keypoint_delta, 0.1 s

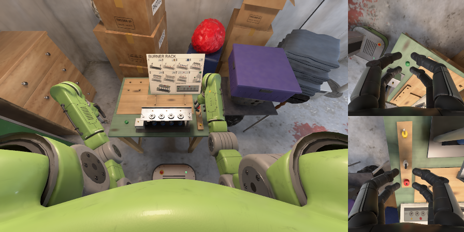R 190 686 424, 0 100 0, -100 0 0, 27, tips 18 -22 146, 18 22 146, -18 22 147, -18 -22 147. L -430 621 302, 0 100 0, -51 0 86, 18, tips 19 17 146, 18 -17 146, -18 -17 147, -18 17 146. Base. Head 0 62. Camera 783, 0 88 47, 100 0 0

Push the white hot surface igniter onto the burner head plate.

R501511498503499501494499501t500500500i500500500m500500499r500500500 L500500500498500504502500496t500499500i500500500m500500500r500500500 B500500500
